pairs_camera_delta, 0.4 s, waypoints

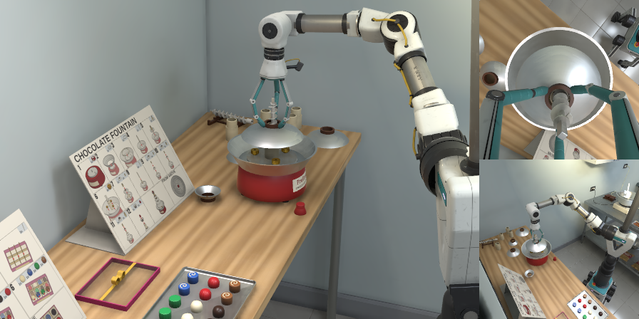R 100 -112 2300, 0 92 40, -23 39 -89, 44, tips 0 -28 198, 25 14 199, -25 15 199. Base. Camera 1078, 0 -91 -42

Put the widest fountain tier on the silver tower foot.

position x=+1 y=+14 z=+6 grip=-15 thumb thumb_x=+0 thumb_y=+21 thumb_z=-6 index index_x=-30 index_y=-18 index_z=-11 middle middle_x=+31 middle_y=-18 middle_z=-12
